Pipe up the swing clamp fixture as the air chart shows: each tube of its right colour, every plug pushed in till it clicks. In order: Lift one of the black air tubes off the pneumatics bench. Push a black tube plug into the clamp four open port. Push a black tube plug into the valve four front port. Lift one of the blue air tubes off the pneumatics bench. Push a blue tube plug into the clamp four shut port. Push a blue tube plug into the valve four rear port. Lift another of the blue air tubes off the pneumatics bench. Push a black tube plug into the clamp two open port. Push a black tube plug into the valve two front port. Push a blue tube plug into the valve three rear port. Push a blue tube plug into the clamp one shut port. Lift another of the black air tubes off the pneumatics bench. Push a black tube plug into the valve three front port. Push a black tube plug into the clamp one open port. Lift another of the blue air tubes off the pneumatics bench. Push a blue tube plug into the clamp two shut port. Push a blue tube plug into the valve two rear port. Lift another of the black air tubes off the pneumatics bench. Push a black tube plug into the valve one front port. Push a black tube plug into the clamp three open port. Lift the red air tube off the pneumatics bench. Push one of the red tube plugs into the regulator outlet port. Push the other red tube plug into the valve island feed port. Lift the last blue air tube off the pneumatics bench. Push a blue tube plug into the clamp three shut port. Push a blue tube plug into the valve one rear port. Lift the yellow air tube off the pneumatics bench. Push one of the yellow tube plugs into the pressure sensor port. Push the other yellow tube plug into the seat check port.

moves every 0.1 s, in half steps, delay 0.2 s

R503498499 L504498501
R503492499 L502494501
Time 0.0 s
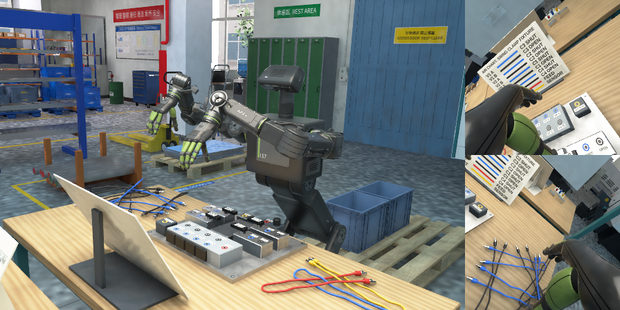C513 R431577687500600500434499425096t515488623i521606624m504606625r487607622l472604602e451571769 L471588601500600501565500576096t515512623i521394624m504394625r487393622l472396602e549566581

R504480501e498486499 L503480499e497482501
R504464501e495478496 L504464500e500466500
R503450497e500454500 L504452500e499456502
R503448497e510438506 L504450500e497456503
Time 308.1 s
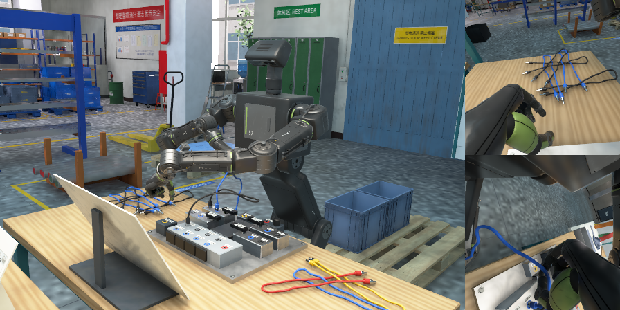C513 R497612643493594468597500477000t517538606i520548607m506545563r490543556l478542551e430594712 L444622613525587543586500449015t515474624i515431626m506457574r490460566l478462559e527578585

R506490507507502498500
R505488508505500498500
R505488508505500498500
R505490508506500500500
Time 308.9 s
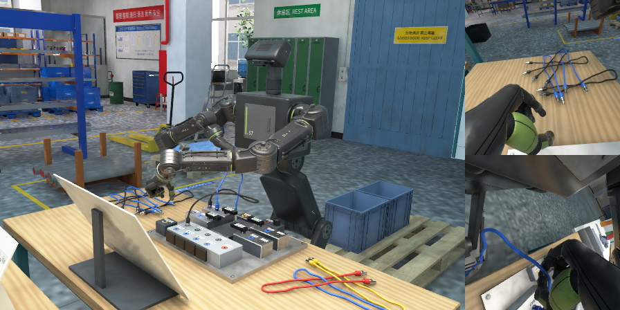C513 R499609647495597478597500476000t517538606i520548607m506545563r490543556l478542551e430591709 L444622613525587543586500449015t515474624i515431626m506457574r490460566l478462559e527578585

R505488508507500498500
R505488508507500498500
R505488508507500498500
R505488508507500498500
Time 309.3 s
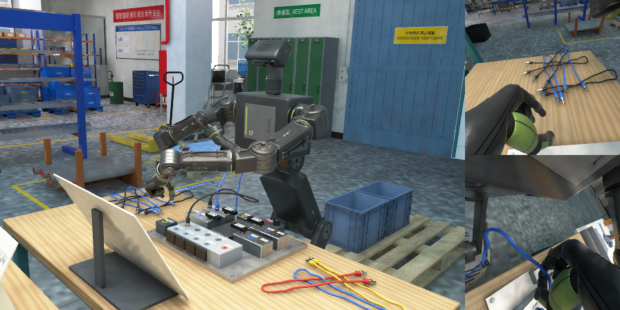C513 R499607648496598483597500476000t517538606i520548607m506545563r490543556l478542551e429590707 L444622613525587543586500449015t515474624i515431626m506457574r490460566l478462559e527578585

R504488506
R504488506504500500500
R503488508507500498500
R503488508507500498500
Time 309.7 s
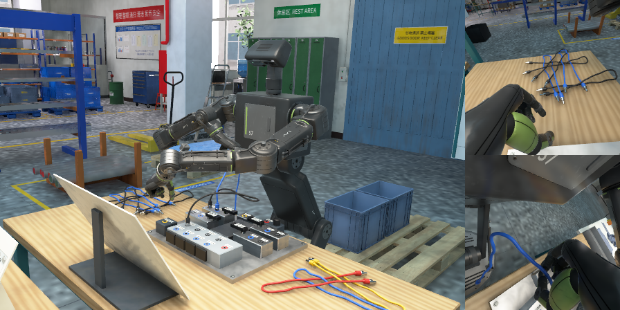C513 R499605650497599487597500476000t517538606i520548607m506545563r490543556l478542551e429589705 L444622613525587543586500449015t515474624i515431626m506457574r490460566l478462559e527578585

R505490508507502498500
R506490507507502498500
R504488506507500498500
R503488508507500498500
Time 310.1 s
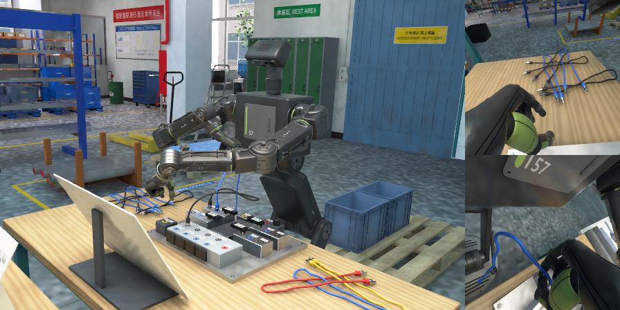C513 R500603651499600493597499475000t517538606i520548607m506545563r490543556l478542551e429587704 L444622613525587543586500449015t515474624i515431626m506457574r490460566l478462559e527578585

R503488508506500500500
R504488506506500500500
R504486506507500498500
R504486506507500498500
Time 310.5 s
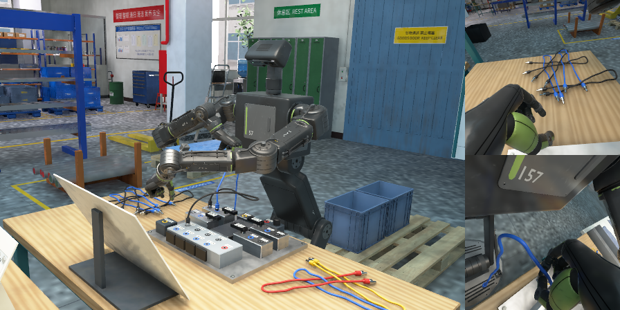C513 R500601653500600498597500475000t517538606i520548607m506545563r490543556l478542551e428586702 L444622613525587543586500449015t515474624i515431626m506457574r490460566l478462559e527578585

R502488505505500498500
R502488505505500498500
R502488505507500498500
R504488506507500498500
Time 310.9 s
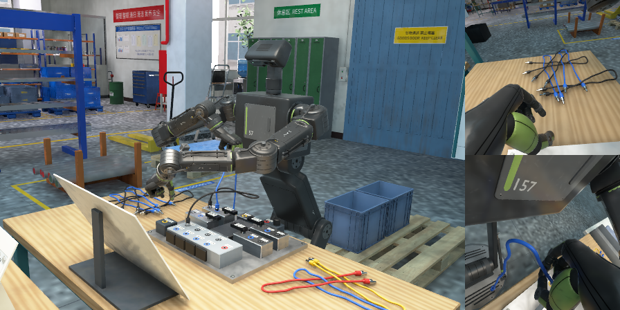C513 R501599654501600502597499475000t517538606i520548607m506545563r490543556l478542551e428585701 L444622613525587543586500449015t515474624i515431626m506457574r490460566l478462559e527578585

R502488505506502500500
R502488505506502500500
R502488505507500498500
R503488503507500498500
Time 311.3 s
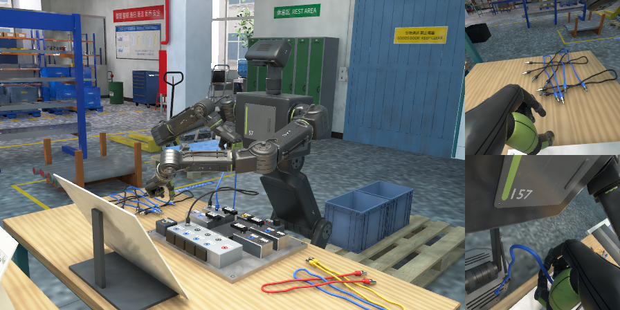C513 R501596655502600508597500474000t517538606i520548607m506545563r490543556l478542551e428583700 L444622613525587543586500449015t515474624i515431626m506457574r490460566l478462559e527578585

R503488503507500498500
R503488503507500498500
R503488503507500498500
R503488503505500498500
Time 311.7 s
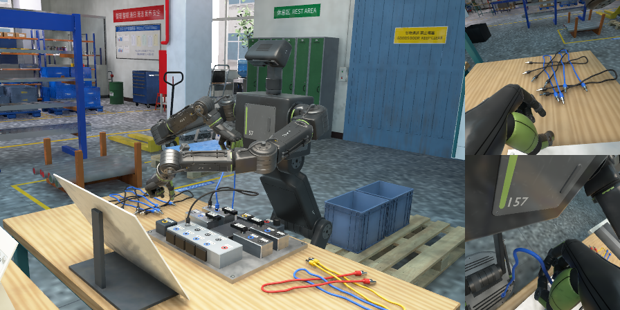C513 R501595656504599513597500474000t517538606i520548607m506545563r490543556l478542551e428582698 L444622613525587543586500449015t515474624i515431626m506457574r490460566l478462559e527578585

R502488505505500498500
R500488504507500498500
R501488503507500498500
R503488503507500498500
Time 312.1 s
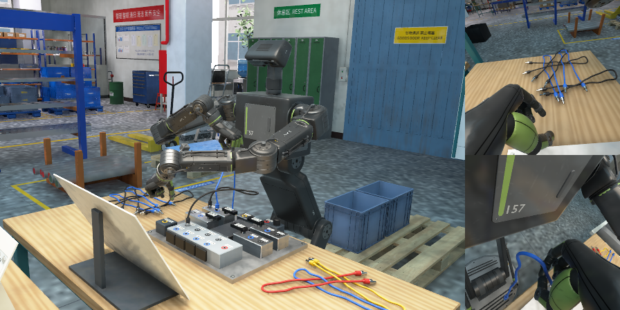C513 R501592657506598518597499474000t517538606i520548607m506545563r490543556l478542551e428581697 L444622613525587543586500449015t515474624i515431626m506457574r490460566l478462559e527578585

R503486503506500500500
R503486503504500500500
R501488503
R500488504503500499500
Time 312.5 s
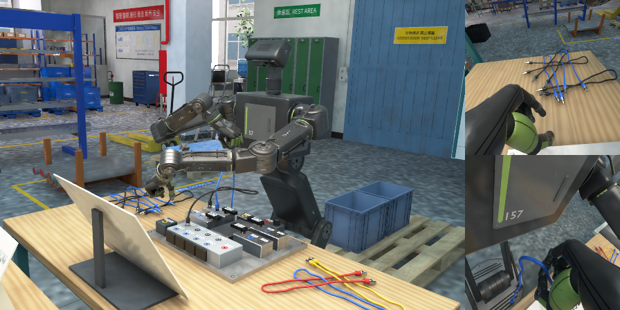C513 R501589658506597522597500474000t517538606i520548607m506545563r490543556l478542551e428579696 L444622613525587543586500449015t515474624i515431626m506457574r490460566l478462559e527578585

R500488504
R501488503
R503488503502500501500
R503488503
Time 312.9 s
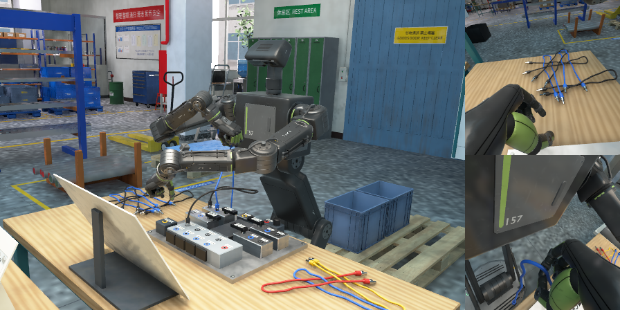C513 R501587658507597523597499474000t517538606i520548607m506545563r490543556l478542551e427578696 L444622613525587543586500449015t515474624i515431626m506457574r490460566l478462559e527578585

R501486503
R501486503
R503488503
R503488503503500499500
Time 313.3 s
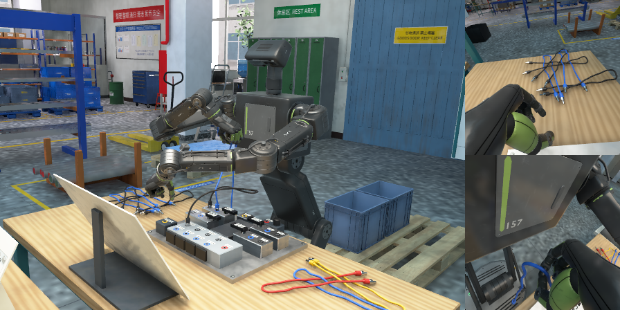C513 R500585659507597524597500474000t517538606i520548607m506545563r490543556l478542551e427577695 L444622613525587543586500449015t515474624i515431626m506457574r490460566l478462559e527578585

R501486503
R501486503
R503486503
R503486503
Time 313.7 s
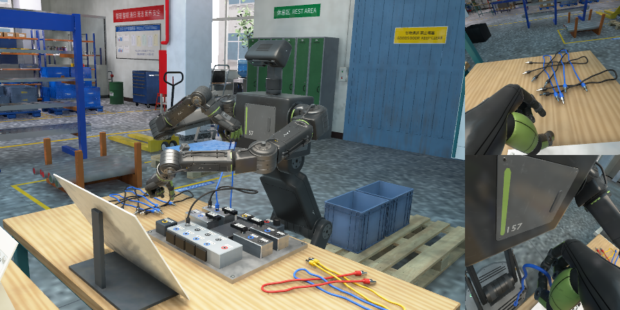C513 R500583659507596525597499474000t517538606i520548607m506545563r490543556l478542551e427575694 L444622613525587543586500449015t515474624i515431626m506457574r490460566l478462559e527578585

R501486503
R500488504
R502486505
R502484505
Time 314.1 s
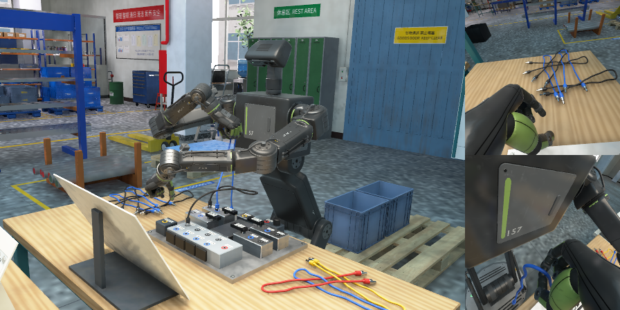C513 R500580659507596525597499474000t517538606i520548607m506545563r490543556l478542551e427574694 L444622613525587543586500449015t515474624i515431626m506457574r490460566l478462559e527578585

R503484503
R502484505
R503500503
hold
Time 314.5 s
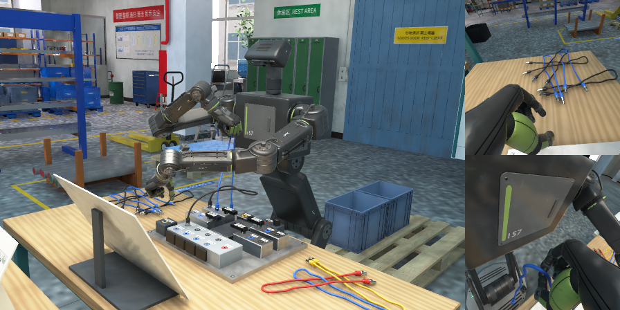C513 R500578660507596526597499474000t517539606i520548607m506545563r490543556l478542551e427573693 L444622613525587543586500449015t515474624i515431626m506457574r490460566l478462559e527578585

Rt501507497
hold
hold
hold
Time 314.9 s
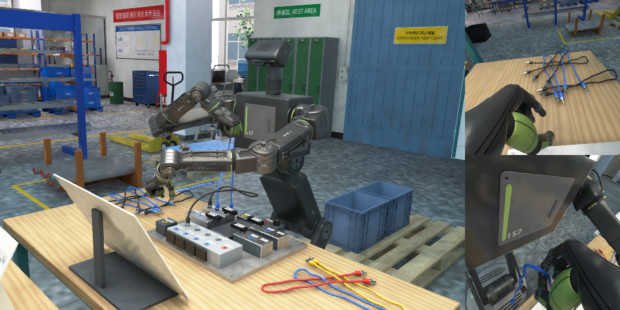C513 R500579660507596526597499474000t517539606i520548607m506545563r490543556l478542551e427573694 L444622613525587543586500449015t515474624i515431626m506457574r490460566l478462559e527578585

Ri501493495
hold
R500492496
R497486486499500502500
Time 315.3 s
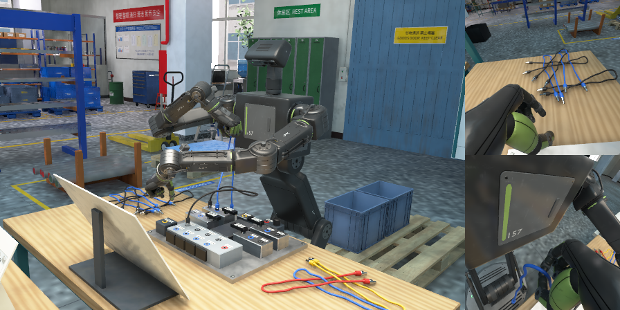C513 R500579660507596526597499474000t516539606i520548607m506545563r490543556l478542551e427573694 L444622613525587543586500449015t515474624i515431626m506457574r490460566l478462559e527578585

R490480477
R482478474
R468478477497508501500
R455482485492516503500
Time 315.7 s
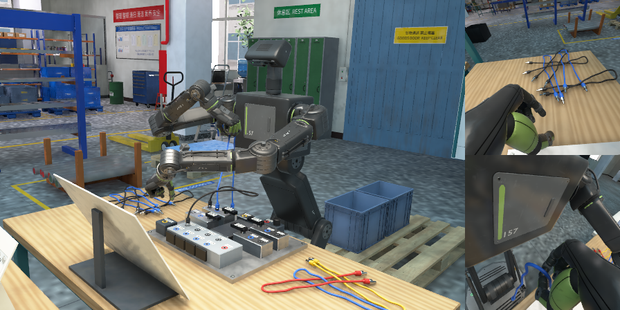C513 R498576656507596526597500474000t516539606i520548608m506545563r490543556l478542551e427571691 L444622613525587543586500449015t515474624i515431626m506457574r490460566l478462559e527578585

R445488492490520505500
R440492494490520505500
R437496491490520505500
R437498484490520505500
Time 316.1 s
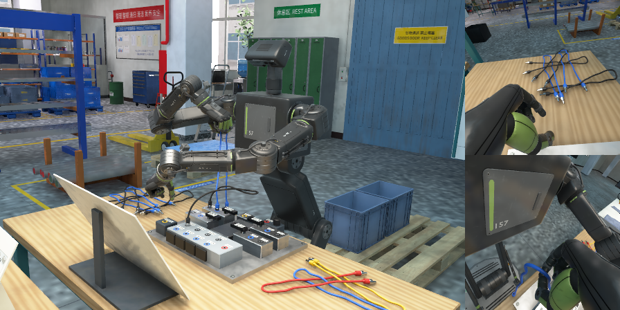C513 R487574652508598520593500463000t516539606i520549608m506545563r490543556l478542551e424570700 L444622613525587543586500449015t515474624i515431626m506457574r490460566l478462559e527578585

R438500478490518505500
R440500472491518507500
R444502468491520507500
R447502465491520507500
